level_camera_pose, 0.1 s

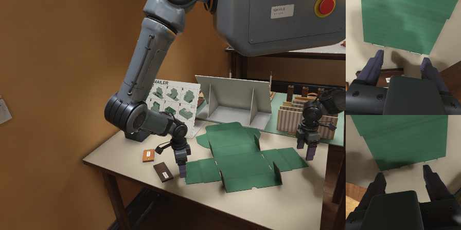R 507 744 902, -1 100 0, -3 0 100, 73. L -43 743 860, 1 100 0, 12 0 -99, 73. Base. Camera 1565, -5 48 88, 99 11 0
R627686475499600500497500600073 L489686465501600500512500401073 B500500500

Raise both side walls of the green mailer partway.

R631687479500600500498500600073 L485687468500600500513500401073
